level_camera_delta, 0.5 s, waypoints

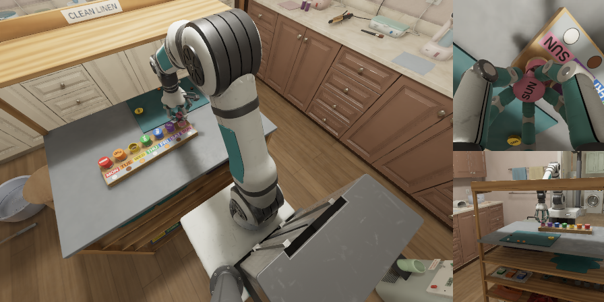R -220 588 564, -2 100 3, -90 0 -44, 36, tips 0 -26 146, 25 -8 146, 16 21 146, -15 21 146, -24 -8 146. Base. Camera 676, 0 85 52, 100 0 0

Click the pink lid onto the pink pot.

R503502485499498500486t500512495i482506491m488486492r512484491l517506492
